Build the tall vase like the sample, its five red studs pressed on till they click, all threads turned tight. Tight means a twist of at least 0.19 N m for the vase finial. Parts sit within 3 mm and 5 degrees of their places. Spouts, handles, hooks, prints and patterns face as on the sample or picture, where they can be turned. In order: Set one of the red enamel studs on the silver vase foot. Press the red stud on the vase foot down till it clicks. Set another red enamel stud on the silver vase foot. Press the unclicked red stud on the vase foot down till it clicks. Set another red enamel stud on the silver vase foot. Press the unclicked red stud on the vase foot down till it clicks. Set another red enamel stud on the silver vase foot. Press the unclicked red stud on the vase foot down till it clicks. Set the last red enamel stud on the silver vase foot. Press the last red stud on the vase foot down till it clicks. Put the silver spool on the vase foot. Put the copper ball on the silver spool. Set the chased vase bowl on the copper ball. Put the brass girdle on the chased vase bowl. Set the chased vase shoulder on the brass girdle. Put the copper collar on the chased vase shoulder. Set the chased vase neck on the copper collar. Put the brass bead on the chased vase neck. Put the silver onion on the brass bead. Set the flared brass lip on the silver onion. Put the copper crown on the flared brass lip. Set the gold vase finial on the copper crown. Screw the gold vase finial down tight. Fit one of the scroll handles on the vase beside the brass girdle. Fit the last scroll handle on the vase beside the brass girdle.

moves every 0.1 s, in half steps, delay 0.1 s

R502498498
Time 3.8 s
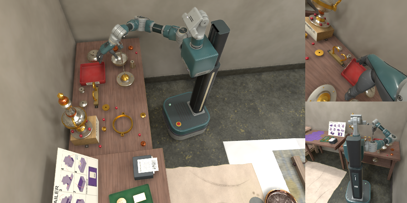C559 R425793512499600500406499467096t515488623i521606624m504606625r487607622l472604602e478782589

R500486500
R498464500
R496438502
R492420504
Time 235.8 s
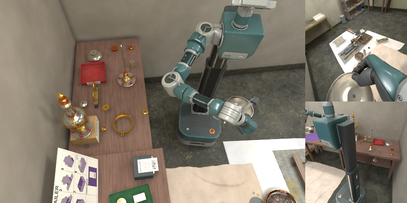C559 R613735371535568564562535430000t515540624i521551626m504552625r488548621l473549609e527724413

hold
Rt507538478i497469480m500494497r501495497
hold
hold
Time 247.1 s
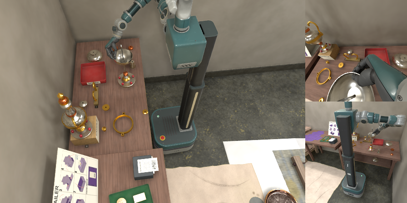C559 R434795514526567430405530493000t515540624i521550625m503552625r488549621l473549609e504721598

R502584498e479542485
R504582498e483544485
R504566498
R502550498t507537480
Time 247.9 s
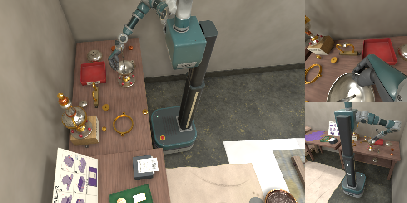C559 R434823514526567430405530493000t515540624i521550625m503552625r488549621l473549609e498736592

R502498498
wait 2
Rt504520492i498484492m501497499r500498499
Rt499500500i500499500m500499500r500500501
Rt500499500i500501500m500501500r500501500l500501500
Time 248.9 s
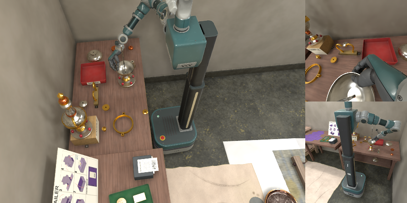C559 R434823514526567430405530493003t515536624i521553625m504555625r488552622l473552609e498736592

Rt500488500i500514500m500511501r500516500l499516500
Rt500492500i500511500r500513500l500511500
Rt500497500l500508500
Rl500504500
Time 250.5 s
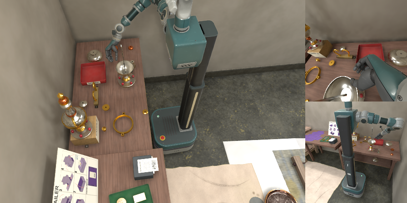C559 R430811526526567430405530493024t515527624i521567625m504566626r488567622l472568609e502728596

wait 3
Rt500496501i501505502m500503500r500499499
Rt500484503i501517503m501513502r500488493l501496499
Rt500471501i502531501m502527502r501477476l505480488
Rt500466498i502531498m502533500r502475457l508470469
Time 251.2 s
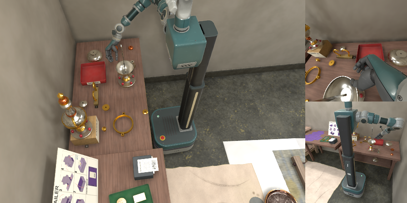C559 R430811526526567430405530493043t515518626i522578628m504574627r488559617l473566609e502728596

Rt500475496i502522496m502528498r501487457l505478458
Rr500496471l502491467
Rr501501487l500500480
hold
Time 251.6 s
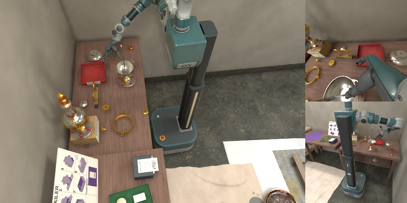C559 R430811526526567430405530493096t515489623i524605625m506606626r489540570l479539566e502728596

R504498500t500507502i500497501m500497500r501500497l500500496
R519496509504496500500t500513501i500491501m500492499r500500499
R539492522508490502500t500516501i500489501m500488500
R562488538510482501500i500488500m500488500
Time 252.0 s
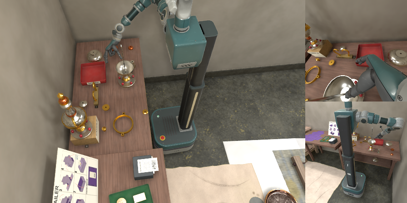C559 R431811527527568431405530493093t515494624i524602626m506603625r490540566l478539560e503726596

R577486549512478501500t500510500i500490500m500488500
R585484553516476503500t500512500i500489500m500488500
R587484555516476505500t500507500i500489500m500488500
R589484553516474505500t500505500i500491500m500495500
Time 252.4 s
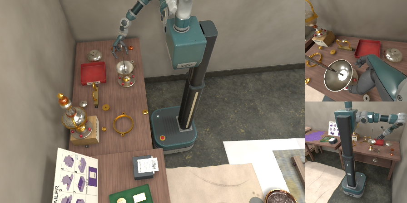C559 R449808540535575444406529480059t515511625i524585626m506586625r490540566l478539560e511709600

R593484548516470505500t500503500i500496500m500495500
R596484536516466507500m500498500l501500499
R599486518519460509500t501511499i499496499m500494499r500501498l501500498
R597490484517452511500t501501500i500498500m500499500r500501500l500500499
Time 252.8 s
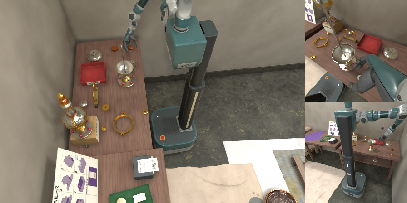C559 R469805550542583463411528463049t515515624i524579626m506580625r490540566l479539560e518694599

R591492452515446511500t500498500i500499500
R568496430513452511500i500502500r500500501l500500501
R545500419509460509500i500501500
R531502416504464506500e454518497
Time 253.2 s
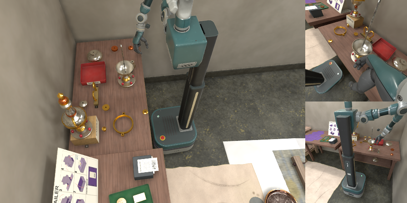C559 R485804543543589485425526439047t515516624i524577625m506579625r490541566l478539559e516688597

R525502414502468506500e468540504
R521504415502470506500
R524504408502468508500
R526504396503464510500
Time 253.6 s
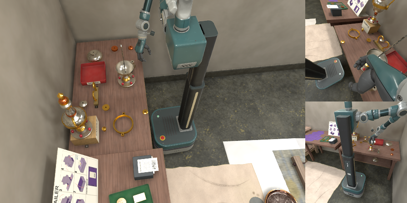C559 R491805524541591499443525422048t515515624i523578625m506579625r490541566l479539560e509702599

R523506388503462510500
R515510389501462510500
R507516389501464510500
R497520390499466512500
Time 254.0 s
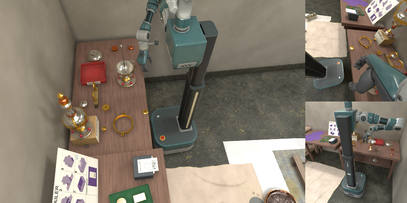C559 R495806502532594510464522409048t515515624i523578625m506579625r490541566l479539560e509743593

R485526393497470512500
R474534397497474512500
R462540406495478512500
R453542415493482510500
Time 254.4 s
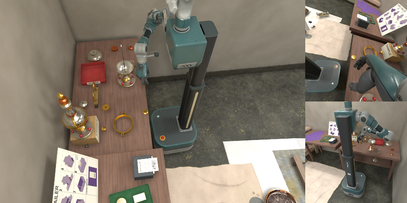C559 R491812482522596514481519404048t515515624i523578625m506579625r490541566l479539560e503765578

R445546423491486511500
R440548430491488511500
R434550434491490511500
R432550436491492511500
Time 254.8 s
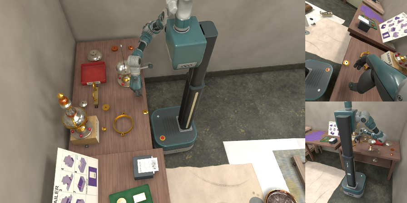C559 R479822465513598511491513401048t515515624i523578625m506579625r490541566l479539560e496776562

R432552438491492511500
R432552438491492511500
R432550438491492511500
R434548440491492511500
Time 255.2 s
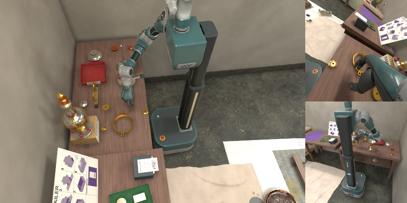C559 R461834450505600505498505400048t515515624i523578625m506579625r490541566l479539560e488781545

R445540449491494509500
R458530463492496506500
R477516479
R494506492
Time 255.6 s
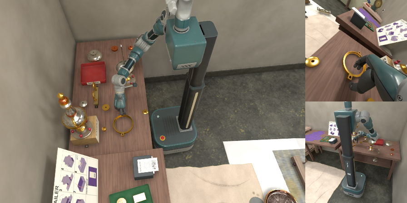C559 R450842440500600500502500400048t515515624i523578625m506579625r490541566l479539560e484782536

R502500498
hold
hold
hold
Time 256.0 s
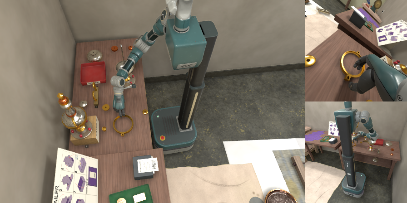C559 R449842440500600499502499400048t515515624i523578625m506579625r490541566l479539560e484782536

hold
hold
hold
R502502500
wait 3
R502520500t500504500i500496500m500496500
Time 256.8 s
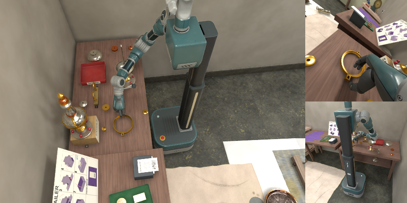C559 R449843440500600499502499400048t515515624i523578625m506579625r490541566l479539560e484782536

R504542500500498502500i500498500m500498500
R504550498t501512499i500495500m500495499r500500498l500500498
R502544498t500501500i500499500m500499500r500499500l501500500
R502536498t500508499i500495499m500495499r500500499l500500499
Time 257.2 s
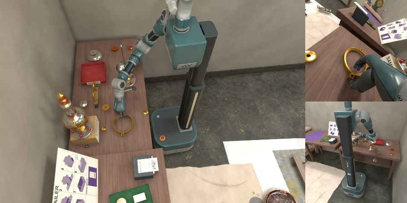C559 R449852440499600499503499400036t515523624i523574625m506575625r490540565l479539559e486784533

R504528500t500497500i501500500m500499500r500500501l500500501
R502514500i500501500
R502504498
Ri500501500
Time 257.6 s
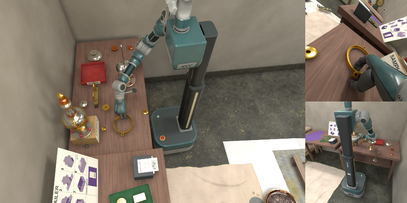C559 R449856440499600499503499400038t515521624i524574625m506573625r490540566l478539560e486785532

Rt500501500i500497500m500498500
Rt500504500i500495500m500496500
hold
Ri500495500m500496500
Rt500503500i500501500m500501500
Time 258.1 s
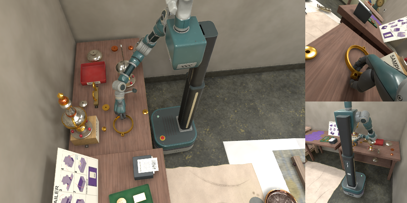C559 R449856440499600499503499400032t515524624i524570625m506570625r490540566l478539560e486785532

Ri500501500
Rt499503500
Rt499503500
Rt500503500
Rt500503500
Rt500504500
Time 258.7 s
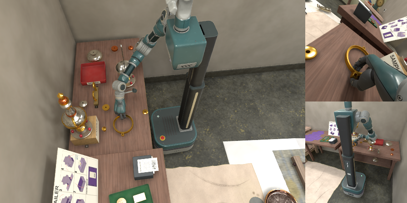C559 R449856440499600499503499400029t515528624i524571625m506572625r490540566l478539560e486785532

Rt500502500i500498500m500499500
Rt501511497i499494499m500495499r500500498l501500498
Rt502520493i499489497m500490497r500500497
Rt502523492i499489497m500490497l501501497
Ri499488497m500490497r500500497
Rr500500497l501500498
Rm499490497l500500498
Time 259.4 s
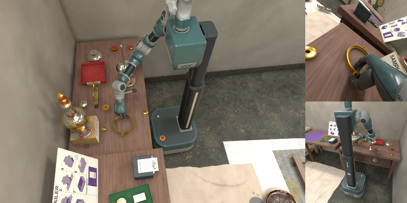C559 R449856440499600499503499400024t515530624i524569625m507569625r490540563l479540557e486785532

Rr500500497l500500498
R502496500
R502482500r500501497l500501498
R502466498
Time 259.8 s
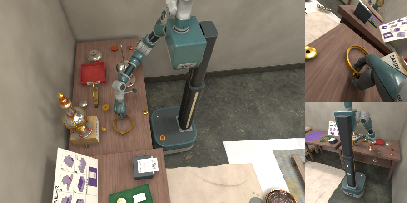C559 R450855440499600499503499400024t515530624i524569625m506569625r490540560l479540554e486784532

R502460498
R502462500r500501498l500501498
R500474498
hold
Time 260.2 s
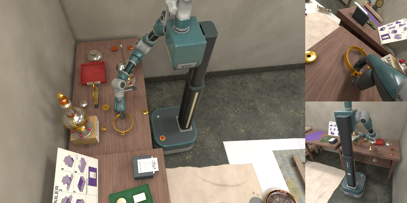C559 R450848440499600500503500400024t515531624i524569625m506570625r490541557l478541552e485783534

R502498498i499487497m500489496r499501499
hold
hold
hold
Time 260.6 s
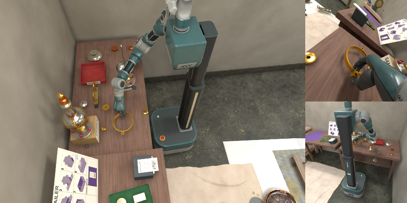C559 R450847440499600500503500400024t515531624i524569626m507570625r490542556l478542551e485783534

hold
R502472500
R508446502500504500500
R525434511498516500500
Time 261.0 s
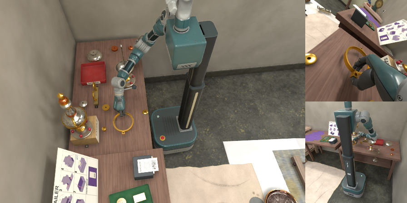C559 R450843440499600500503500400024t515531624i524569626m507570625r490542556l478542551e485783535

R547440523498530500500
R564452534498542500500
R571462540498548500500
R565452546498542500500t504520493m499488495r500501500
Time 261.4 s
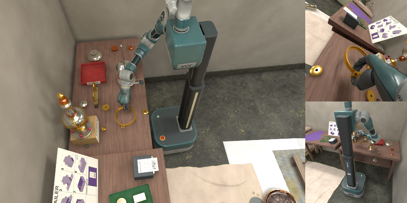C559 R460832446499600499479498402021t515532623i524567625m507569625r490542556l478542551e493784545

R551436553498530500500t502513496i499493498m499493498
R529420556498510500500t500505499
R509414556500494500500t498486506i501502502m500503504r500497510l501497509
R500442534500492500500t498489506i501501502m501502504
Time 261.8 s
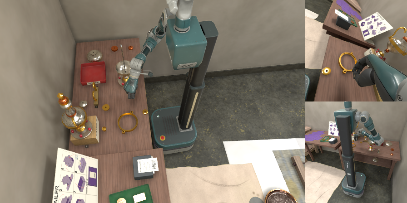C559 R469815459498600497464496407000t516548619i523558624m506558622r490542558l478541553e504781560

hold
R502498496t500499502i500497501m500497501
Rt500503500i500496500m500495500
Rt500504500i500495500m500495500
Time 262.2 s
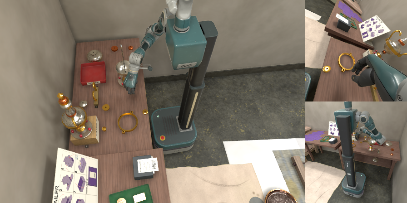C559 R468812460498600497465496406003t515539624i524557626m506557625r490540566l479539560e503780561

Rt500501500i500498500m500499500
R499516490t500490500i500507500m500507500
R494538474502498500500t500484500i500514500m500514500
R491562458502496500500t500480500i500518500m500517500
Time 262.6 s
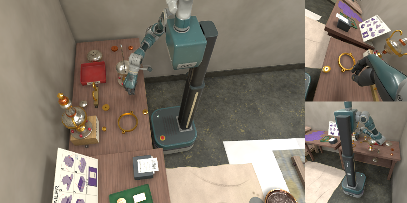C559 R468816458498600497466497406013t515534624i524561625m506562625r490540566l479539560e503781559

R487580447502494500500t500482500i500517500m500517500
R487590445502494500500
R487592445502494500500
R489578453502496500500
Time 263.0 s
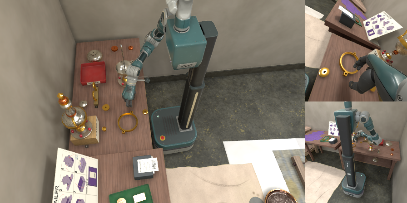C559 R464834447499600499470499405047t515516624i524578625m506578625r490540566l479539560e501787547

R492558462502496500500
R495532478
R500512492
hold
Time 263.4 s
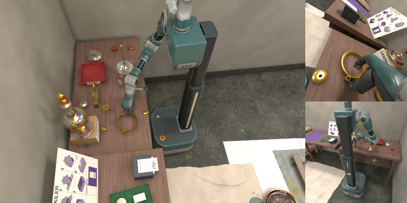C559 R463843442499600500472500404048t515515624i524578625m506579625r490540566l479539560e500788541

hold
hold
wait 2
R502522500t500504500i500496500m500496500
R502542502i500498500m500498500l500501499
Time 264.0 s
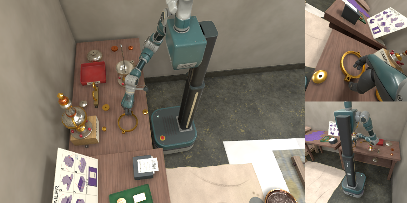C559 R463843442499600500472499404048t515516624i524578625m506579625r490540566l479539560e500789541

R502548502500502500500t501512499i499495499m500495499r500501498l500501498
R502542500t500501500i500499500m500499500r500501500l500501500
R502536500t500508499i499495499m500495499r500500499l500500499
R502528500t499496501i500500501m500500501r500500501l500500501
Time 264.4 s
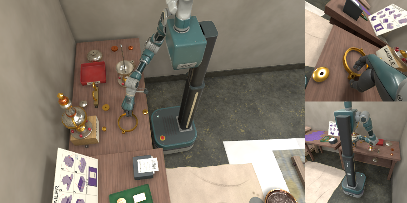C559 R463853442500600500471500404037t515523624i524574625m506574625r490541565l478540559e502790539

R502516498
Rm500501501
R502502500500500500500
Rt500503500i500496500m500497500
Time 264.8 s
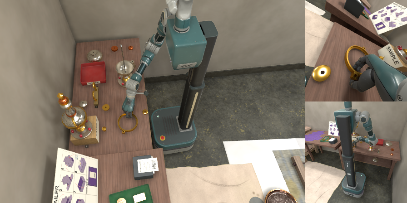C559 R463856442500600499471499404038t515521625i523574626m506574626r490541566l478540560e502790539

Rt500506500i500494500m500494500
Ri500493500
Rt500506500i500493500m500494500
Rt500506500i500498500m500499500
